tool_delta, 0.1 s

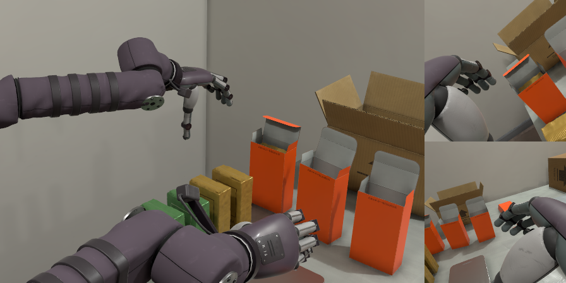R 66 519 755, -10 60 79, 95 -19 26, 114, tips 15 -24 137, 21 109 141, 4 109 141, -13 110 136, -28 111 118. L -4 554 1270, 22 94 28, -67 35 -66, 114, tips 15 24 137, 21 -109 140, 4 -109 141, -12 -110 136, -28 -108 120. Camera 841, 1 44 90, 100 -1 0

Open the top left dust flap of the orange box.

R500500500500500500500 L498523477501503497500t500500500i500500500m500500500r500500500l500498499
